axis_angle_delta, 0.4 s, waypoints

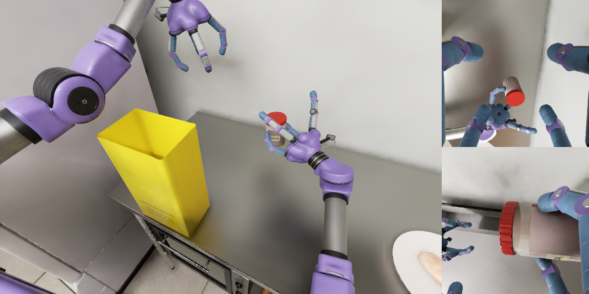R 760 -293 208, 72 68 13, -38 55 -75, 187, tips 0 -148 155, 57 -5 179, -3 59 180, -139 0 161. L 779 -8 428, 22 -18 -96, 85 52 10, 116, tips 0 68 179, 67 0 179, 0 -67 179, -67 0 179. Camera 110 -279 668, 70 24 -67, 28 -96 -6

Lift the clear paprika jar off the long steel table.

right position: 1.4 8.8 6.9; rotation: -0.53 -0.66 0.53 7.2; gripper: 17.2; thumb: 0.0 0.0 0.0; index: -2.7 1.7 -0.9; middle: 1.7 -3.0 -1.0; ring: 0.0 0.0 0.0
left position: 0.4 -1.6 -0.1; rotation: 0.15 -0.22 -0.96 28.6; gripper: 11.6; thumb: 0.0 0.0 0.0; index: 0.0 0.0 0.0; middle: 0.0 0.0 0.0; ring: 0.0 0.0 0.0
